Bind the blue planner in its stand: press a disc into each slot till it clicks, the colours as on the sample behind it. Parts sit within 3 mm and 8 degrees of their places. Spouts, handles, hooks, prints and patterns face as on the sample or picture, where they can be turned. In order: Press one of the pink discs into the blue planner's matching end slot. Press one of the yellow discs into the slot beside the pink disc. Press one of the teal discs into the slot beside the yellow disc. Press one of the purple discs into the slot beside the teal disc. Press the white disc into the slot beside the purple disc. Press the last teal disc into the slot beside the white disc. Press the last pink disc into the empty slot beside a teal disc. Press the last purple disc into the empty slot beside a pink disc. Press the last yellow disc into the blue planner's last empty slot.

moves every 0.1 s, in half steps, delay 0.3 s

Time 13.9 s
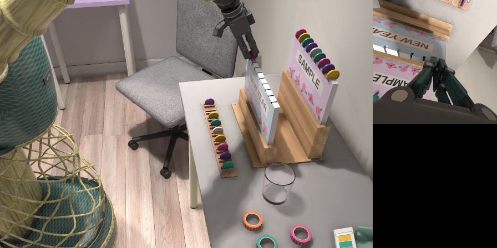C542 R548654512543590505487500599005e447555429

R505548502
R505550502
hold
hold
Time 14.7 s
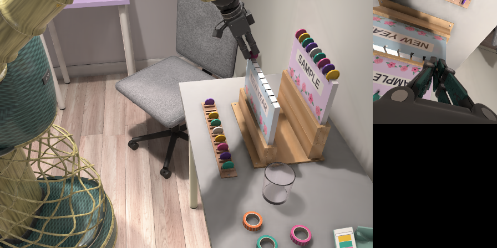C542 R549654512544589505487501599005e447556429

R500506500501500502507
hold
hold
hold
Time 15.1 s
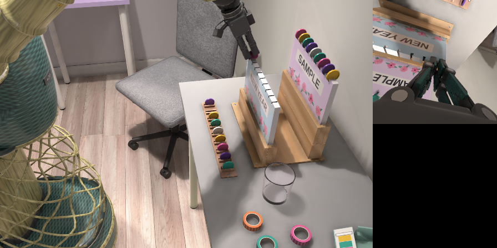C542 R549655512543590505487500599016e447555429

hold
hold
R494486501
R484472498
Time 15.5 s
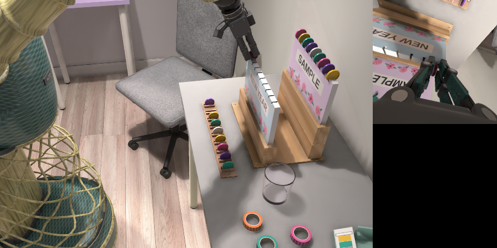C542 R549655512543590505487500599013e447556429

R467462495
R452462491
R432480485e455456478
R420506479498500501507e456458480
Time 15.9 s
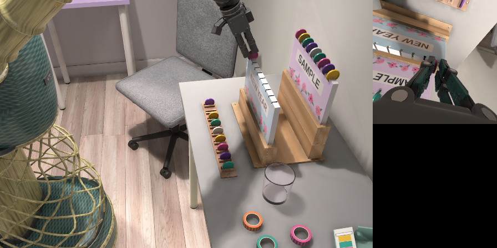C542 R545650511543590505488500599013e444552427

R430542476499500503500e474476485
R452572476e495496494
R467590475500500504500e508508503
R470592478
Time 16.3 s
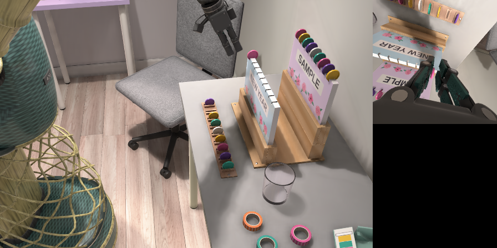C542 R530651507543590505487500599020e435544423

R469590479499500503500
R469588479499500503500e517512519
R473588479500500504500e518514525
R477584484e519516529
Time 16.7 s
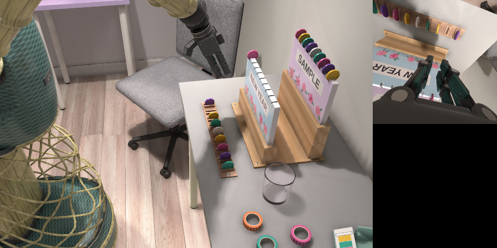C542 R523671502541591505487500599020e438546424

R484572489
R489558496
R495540498
R497526499
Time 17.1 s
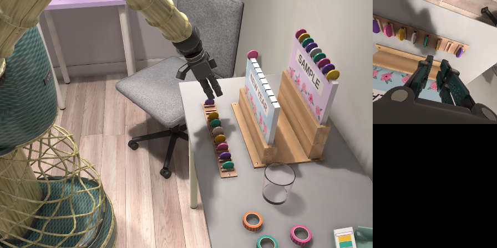C542 R518689498540592505487500599020e442550430

R500512500
hold
hold
hold
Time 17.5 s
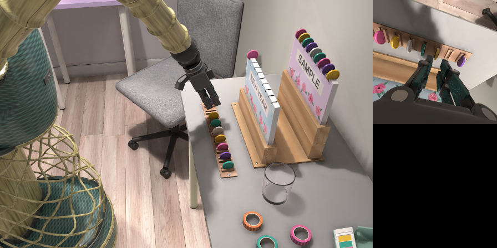C542 R518695498540592505487500599020e444552434

hold
R499516498
R501532497
R502544499e517518528
R501546502e517518532
R498538501e516518526
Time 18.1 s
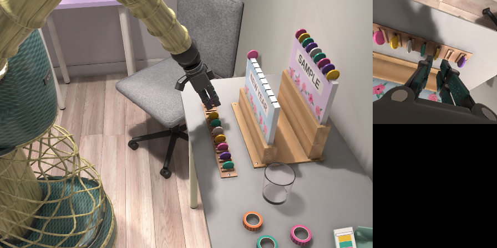C542 R518698498540592505487500599020e446554435

R498528501e512512517
R500514500e507508510
R500506500e502504504
Re500502500
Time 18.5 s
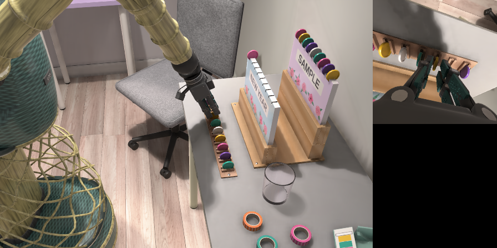C542 R518707498540592505487500599020e449557440

R500500500500500500480
hold
hold
hold
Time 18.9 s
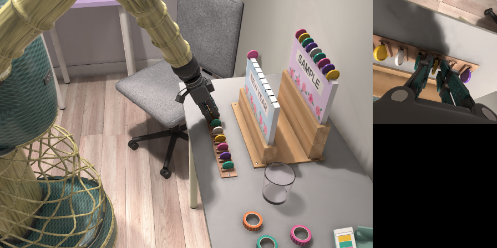C542 R518708498540592505487500599020e450558441

hold
hold
R500482500
R500462500
R500440500
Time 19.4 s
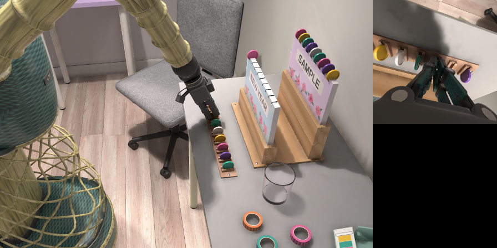C542 R518708498540592505487500599005e450558441

R503426501
R512418503e473472455
R523410507e476476456
R530404508499500498500
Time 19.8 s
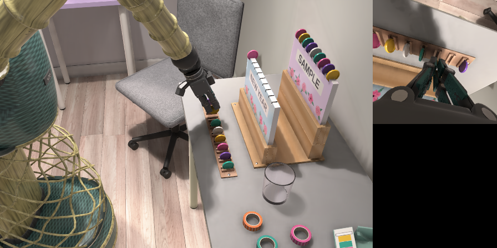C542 R518696498540592505487500599005e445552434

R532400508
R533398509501500497500
R535398510e480488470
R535398510501500497500e480486480
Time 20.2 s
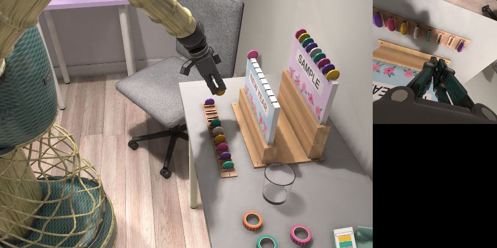C542 R524675499540591504487501599005e440548424

R537400510e485490485
R549412511499500498500
R563428513499500498500
R569456513
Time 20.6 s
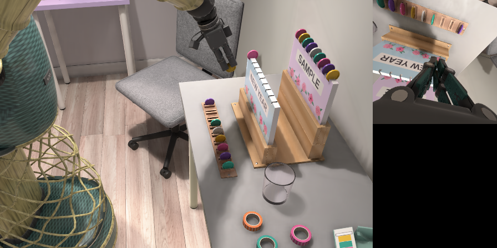C542 R532653501541591505487500599005e436545419

R567482512
R550498508501500497500
R531504506e514510516
R514502502
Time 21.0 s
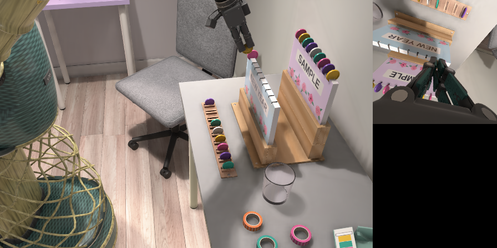C542 R546642504541591505487500599005e441550420

hold
hold
hold
hold
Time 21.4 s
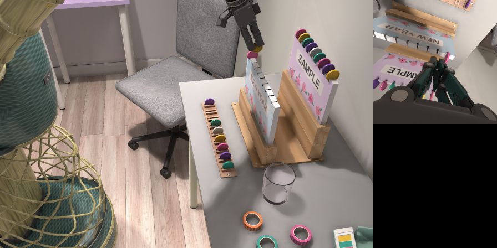C542 R550642504542590505487500599005e443552422

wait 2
R498514501
R498530501
R500538500
R500534500
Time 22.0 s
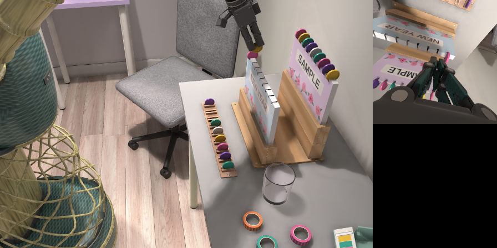C542 R550643504542590505487500599005e443552422

R498530501
R498526501
R498522501
R500518500
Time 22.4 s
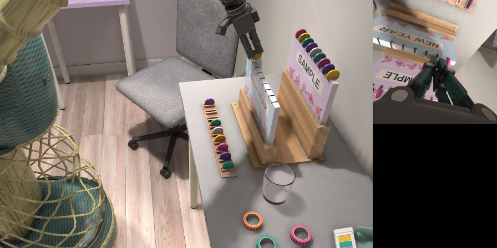C542 R550650504542590505487500599005e445554423

R500510500
hold
hold
hold
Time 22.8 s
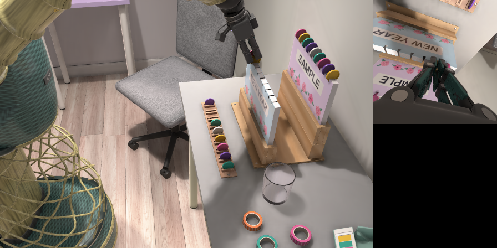C542 R550654504543590505487500599005e446555423

R503518501e504502509
R504528500
R504538500
R505548502
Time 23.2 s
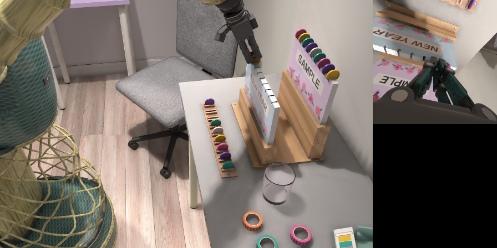C542 R550654504543590506487500599005e446555424

hold
hold
R504534500
R504520500
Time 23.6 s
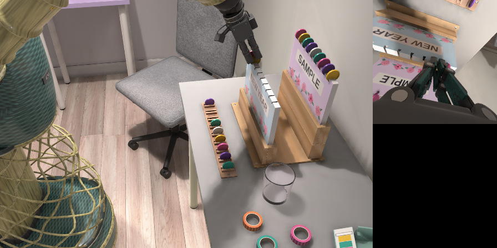C542 R550654504545589506487500599005e446555424

R503512501
R500508500499500503510
R498506501499500503507
R501506502
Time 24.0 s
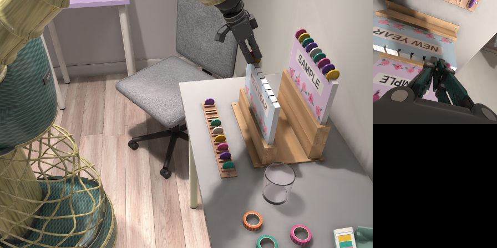C542 R550654504543590505487500599005e446555423

hold
hold
hold
hold
